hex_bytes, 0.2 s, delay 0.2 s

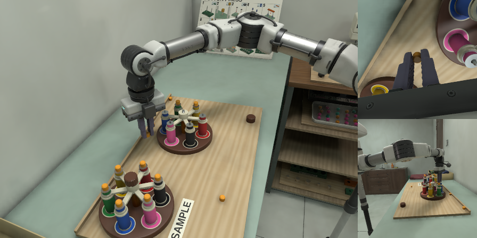R -117 486 618, -1 100 -1, 86 1 52, 13. Base. Camera 576, -3 58 81, 100 5 0

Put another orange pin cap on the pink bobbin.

7C69567837EB8147FEFFF800800800
